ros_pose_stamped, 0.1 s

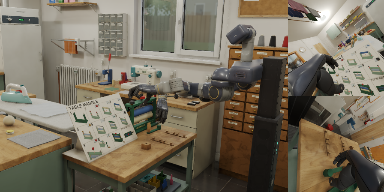R 544 36 62, 18 19 -97, -73 68 0, 40, tips 15 19 124, 24 74 125, 6 75 125, -10 41 66, -22 39 59. L 463 419 280, 55 19 -81, -77 -27 -58, 54, tips 15 -12 124, 24 -81 125, 6 -81 125, -9 -40 66, -22 -39 59. Base. Camera -434 1604 644, 57 -79 -22, -81 -59 3
right_pose: {position: {x: 0.5436, y: 0.0358, z: 0.0622}, orientation: {x: -0.394, y: 0.910, z: 0.051, w: 0.120}}
right_gripper: {position: 0.0402}
right_thumb: {thumb_x: 0.0148, thumb_y: 0.0193, thumb_z: 0.1244}
right_index: {index_x: 0.0240, index_y: 0.0744, index_z: 0.1254}
right_middle: {middle_x: 0.0061, middle_y: 0.0747, middle_z: 0.1251}
right_ring: {ring_x: -0.0095, ring_y: 0.0407, ring_z: 0.0662}
right_little: {little_x: -0.0216, little_y: 0.0394, little_z: 0.0592}
left_pose: {position: {x: 0.4628, y: 0.4189, z: 0.2803}, orientation: {x: -0.778, y: 0.549, z: -0.177, w: 0.248}}
left_gripper: {position: 0.0540}
left_thumb: {thumb_x: 0.0150, thumb_y: -0.0120, thumb_z: 0.1243}
left_index: {index_x: 0.0237, index_y: -0.0809, index_z: 0.1252}
left_middle: {middle_x: 0.0060, middle_y: -0.0812, middle_z: 0.1251}
left_ring: {ring_x: -0.0095, ring_y: -0.0401, ring_z: 0.0657}
left_little: {little_x: -0.0216, little_y: -0.0390, little_z: 0.0594}
base: {forward: 0.0000, left: 0.0000, turn_left: 0.000}

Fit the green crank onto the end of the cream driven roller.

right_pose: {position: {x: 0.5484, y: 0.0425, z: 0.0335}, orientation: {x: -0.394, y: 0.910, z: 0.051, w: 0.120}}
right_gripper: {position: 0.0403}
right_thumb: {thumb_x: 0.0150, thumb_y: 0.0193, thumb_z: 0.1244}
right_middle: {middle_x: 0.0060, middle_y: 0.0740, middle_z: 0.1251}
right_ring: {ring_x: -0.0095, ring_y: 0.0407, ring_z: 0.0663}
right_little: {little_x: -0.0215, little_y: 0.0394, little_z: 0.0586}
left_pose: {position: {x: 0.4631, y: 0.4190, z: 0.2801}, orientation: {x: -0.778, y: 0.549, z: -0.177, w: 0.248}}
left_gripper: {position: 0.0543}
left_thumb: {thumb_x: 0.0148, thumb_y: -0.0121, thumb_z: 0.1243}
left_index: {index_x: 0.0236, index_y: -0.0813, index_z: 0.1252}
left_middle: {middle_x: 0.0055, middle_y: -0.0811, middle_z: 0.1250}
left_ring: {ring_x: -0.0095, ring_y: -0.0401, ring_z: 0.0658}
left_little: {little_x: -0.0214, little_y: -0.0391, little_z: 0.0595}
base: {forward: -0.0001, left: 0.0001, turn_left: 0.000}
